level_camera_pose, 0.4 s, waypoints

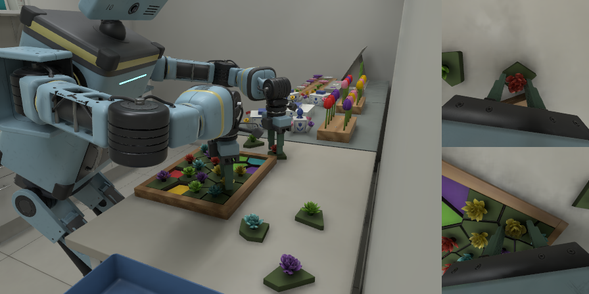R 0 384 770, 0 100 0, 19 0 -98, 47. L 174 400 1037, 0 100 0, 42 0 -91, 40. Base. Camera 432, -1 35 94, 100 4 0
R500596443500600500519500402047 L544600509500600500542500409040 B500500500

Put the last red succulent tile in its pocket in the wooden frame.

R500589442 L540587507500600500533500406038
